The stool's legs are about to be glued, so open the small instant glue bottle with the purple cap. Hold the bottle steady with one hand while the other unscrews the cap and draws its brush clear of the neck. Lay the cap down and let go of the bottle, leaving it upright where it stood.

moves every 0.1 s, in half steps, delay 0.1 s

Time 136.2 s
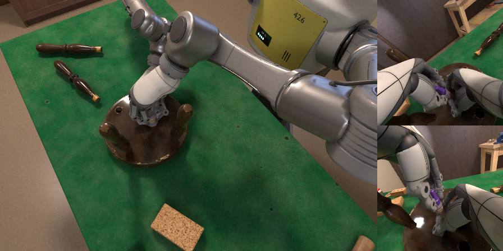C562 R482649332531564430409499459005t518539620i519572624m507548568r489546560e452618455 L480636332500600500583500556016t516466634i526434636m507434635r489457571e563565283

Rt503528487 Lt501496500i500506500m500505500
Rt503528487 Lt500499500i500501500m500501500
Rt503527487 Lt500494498i499503498m500502498r500500499
Rt503527487 Lt501488496i499505497m500505497r500500497
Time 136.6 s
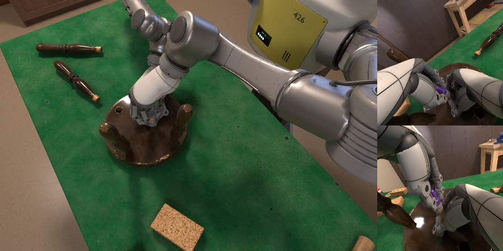C562 R482649332531564430409499459005t518539620i519572624m507548568r489546560e452618455 L480636332500600500583500556013t516465635i526436636m507436636r489457571e563565283

Rt503527487 Lt501485495i499507497m500507497
Rt503528487 Lt501487496r500500497
Rt503527487 Lt501487496i498507498r500500497
Rt503527487 Lt501487496r500500497
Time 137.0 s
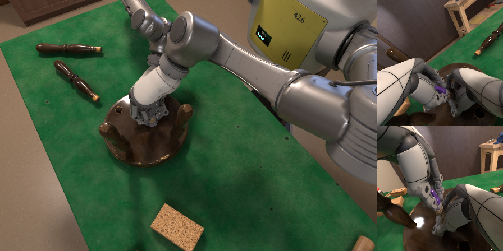C562 R482649332531564430409499459005t518539620i519572624m507548568r489546560e452618455 L480636332500600500583500556011t516463634i526437635m507436635r489457567e563565283

Rt503527487 Lt501487496r500500497
Rt503528487 Lt501487496r500499497
Rt503528487 Lt501487496r500499497
R499520497t503527487 Lt501487496r500499497
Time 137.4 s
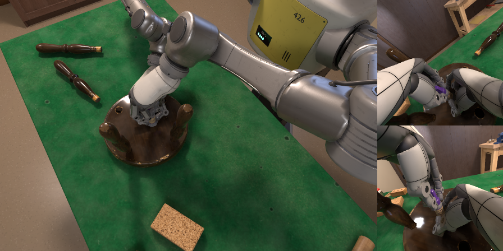C562 R482649332530564430409499460005t518539620i519572624m507548568r489546560e452618455 L480636332500600500583500556011t516463634i525437635m507436635r489456564e563565283

R499522497t503527487 L500498500t501487496r500499498
R499524497t503527487 L501496498t501487496m499507497
Rt503528487 Lt501487496r500498499
Rt503528487 L498496499t501487496
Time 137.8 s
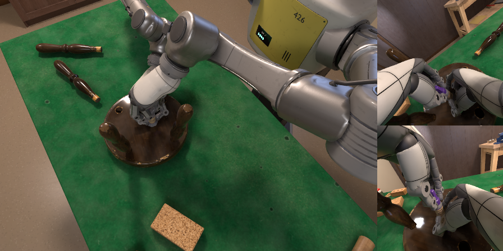C562 R482649332530564430409499459005t518539620i519572624m507548568r489546560e452618455 L480636332500600500583500556011t516463634i525436635m506436635r489454561e563565283

Rt503527487 Lt501487496
Rt503527487 Lt501487496
Rt503527487 Lt501484494i499509497m500508496
Rt503527487 Lt502474490i498513495m500512494
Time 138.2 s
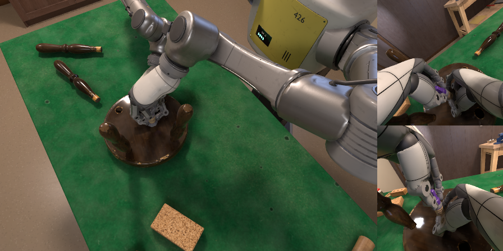C562 R481649332530564430409499460005t518539620i519572624m507548568r489546559e452618455 L480636332500600500583500556010t516463634i526437635m506437635r489453560e563565283

Rt503527487 L501496498t503471488i497515494m500513493
Rt503527487 Lt503471487i497515494m499514493
Rt503527487 Lt502471487i497516494
Rt503527487 Lt502472488
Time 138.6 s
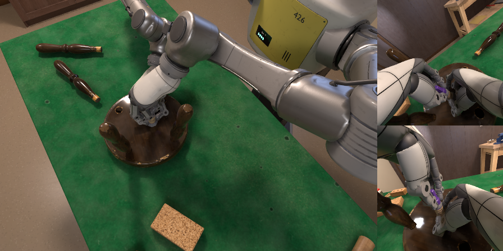C562 R481649332530564430409499460005t518539620i519572624m507548568r489546559e452618455 L480636332500600500583500556008t517462634i526437635m506438635r489453560e563565283

Rt503527487 Lt502472488
Rt503527487 Lt502472488
Rt503527487 Lt502472488m500513494
Rt503527487 Lt503467484i496518492m500515492
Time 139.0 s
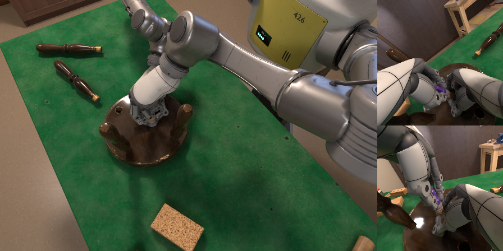C562 R481649332530564430409499460005t518539620i519572624m507548568r489546559e452618455 L480636332500600500583500556008t517462634i527438635m506438635r489453560e563565283

Rt503527487 Lt505458477i495523489m500520489
Rt503527487 Lt505457476m499520488
Rt503527487 Lt505456475i496526488m500521488
R501524498t503527487 Lt505456475m501520489
Rt503527487 Lt505455475
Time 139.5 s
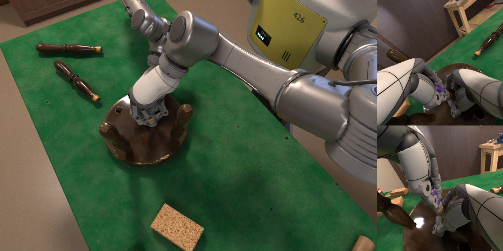C562 R481649332530564430409499459005t518539620i519572624m507548568r489546559e452618455 L480636332500600500583500556008t517462634i522437636m506439634r489453560e563565283

Rt503527488 Lt505456475
Rt503527488 Lt504456475m499521488
Rt503527487 Lt504456475
Rt503527487 L501496498501498498500t504456475
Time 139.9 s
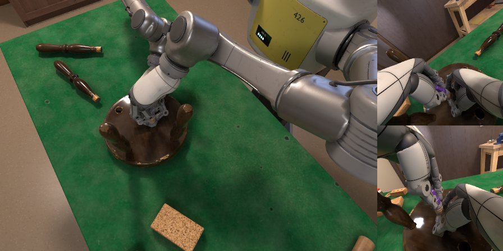C562 R481649332530564430409499459005t518539620i519572624m507548568r489546559e452618455 L480636332500600500583500556007t517461634i524437636m506439635r489453560e563565283

Rt503527487 L501496498500484500500t504456475
Rt503527487 L501496498500472500500t504456475
Rt503527487 L501496498500478500500t504456475
Rt503527487 Lt503456475
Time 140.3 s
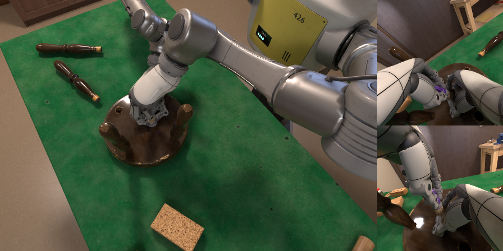C562 R481650332530564430409499459005t518539620i519572624m507548568r489546559e452618455 L480636332500600500575500566007t517461634i524437636m505439635r489453560e560564286

Rt503527488 Lt503456475
Rt503527488 Lt503456475
Rt503527488 L501496498501496498500t503456475
Rt503527488 L501496498501484498500t503456475
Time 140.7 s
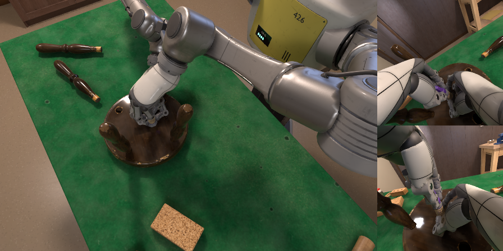C562 R481650332530565430409499459005t518539620i520572624m507548568r489546559e452618455 L480636332500600500574500567007t517461634i524438636m505439635r489453560e560564286

Rt503527488 L501494498500472500500t503456475
Rt503527488 L502494501500478500500t503456475
Rt503527488 Lt502456475i496525488
Rt503527488 Lt502456475
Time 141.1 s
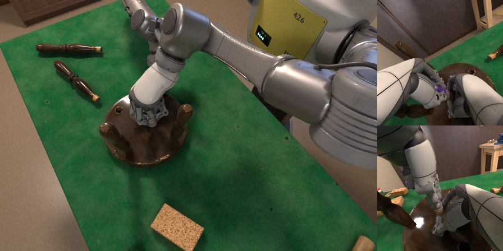C562 R481650332530565430409499459005t518539620i520572624m507548568r489546559e452618455 L480636332500600500565500576007t517462634i525438636m505439635r489453560e558563288

Rt503527488 Lt502456475
Rt503527488 L500494500500496500500t502457475i493523489
Rt503527488 L500494500500482500500t502457475e488488516
Rt503527488 L500494500500472500500t502457475
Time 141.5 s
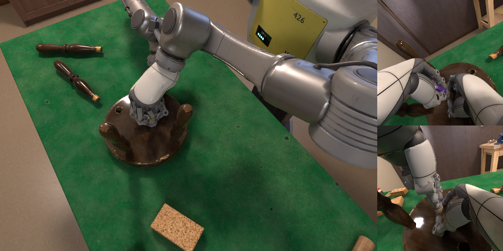C562 R481650332530565430409499459005t518539620i520572624m507548568r489546559e452618455 L480636332500600500564500577005t517461634i528439635m505439635r489453560e557563289

Rt503527488 L498494499500478500500t502457476
Rt503527488 Lt502457476m500519489
Rt503527488 Lt502458476i491524488m500514492
Rt503527488 L498494499t502458476
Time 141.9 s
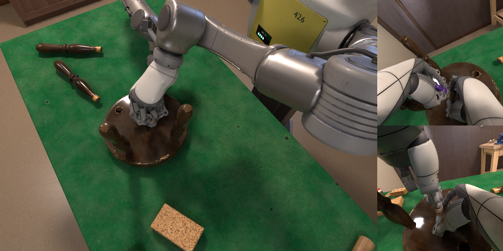C562 R481650332530565430409499459005t518539619i520572624m507548568r489546559e452618455 L480636332500600500553500585002t517460633i530439636m505443633r489453560e555562292

Rt503527488 Lt500467484i493519491m500511494
Rt503527489 Lt500488496i498508497m499504498
Rt503527489 Lt500501500i501501500m499500500
Rt503527488 L498494499
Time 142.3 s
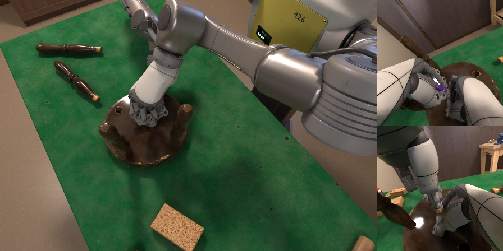C562 R481650332530565430409499459005t518539619i520573624m507548568r489546559e452618455 L481636332500600500554500584003t517460633i530438636m505443633r489453560e555561292

Rt503527488 Lt500500499i500500499m500499499
Rt503527488 Lt500500499i499500499
Rt503527488 Lt500501499i499497499m500498499
Rt503527488 Lt499505500i499493500m500492500r500501503
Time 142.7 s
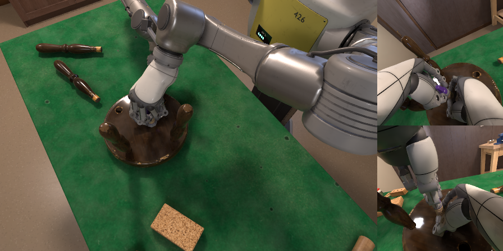C562 R481650332530565430409499459005t518539620i520572624m507548568r489546559e452618455 L480635332500600500553500585009t516463633i530436635m505441633r489453560e555561292

Rt503527488 Lt498509501i498490500m501486501r500501506
Rt503527488 Li497492500m501483501r500501506
Rt503527488 Li497496500m502492501r500501506
Rt503527488 Li498500500m501499501r500502504
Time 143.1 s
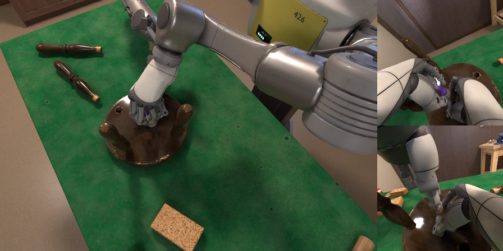C562 R481650332530565430409499459005t518539620i520572624m507548568r489546559e452618455 L480635332500600500553500585030t515472634i527426635m506425634r489455566e555561292

Rt503527488 Lr500502504
Rt503527488
Rt503527488
Rt503527488
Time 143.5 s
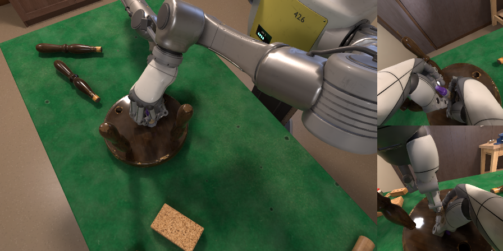C562 R481650332530565430409499459005t518539620i520572624m507548568r489546559e452618455 L480635332500600500553500585030t515473634i526426635m507426635r489457571e555561292

Rt503527488
Rt503527488 L501498498
Rt503527488 L501492498500506500500
R503522499t503527488 L500482500500514500500
R503520499t503527488 L500476500500524500500
R503518499t503527488 L501474498500530500500
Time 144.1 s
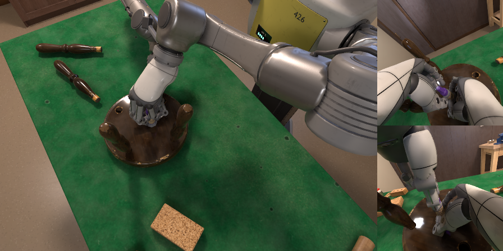C562 R481650332530565430409499459005t518539620i520572624m507548568r489546559e452618455 L480632332500600500559500581030t515473634i526426635m507426635r489457571e557560290

Rt503527488 L501474498500534500500
R503516499t503527488 L503474499500532500500
Rt503527488 L503478499500528500500
Rt503527487 L501482498502522501500
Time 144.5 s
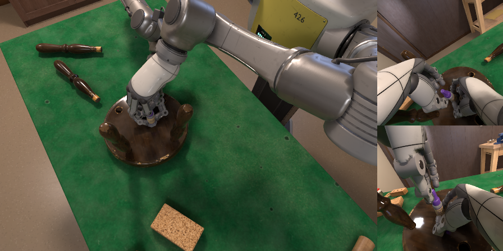C562 R481649332530565430409499459005t518539620i519572624m507548568r489546559e452618455 L480627332500600499576501566030t515473634i526426635m507426635r489457571e563560286

Rt503527487 L500486500503518499500
Rt503527487 L502490501500512500500
Rt503527487 L502494501500506500500
Rt503527487
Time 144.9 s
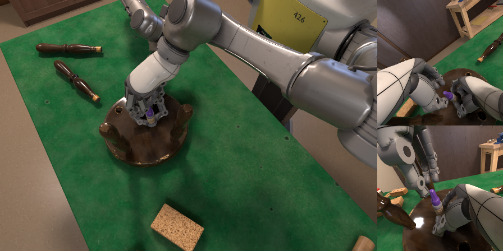C562 R481649332530564430409499459005t518539620i519572624m507548568r489546559e452618455 L480625332500600500582500557030t515473634i526426635m507426635r489457571e565560284

Rt503527487
Rt503527487
Rt503527487
Rt503527487 Lt499504501i499494502m500504498
Rt503527487 Lt498515502i497482503m499518485
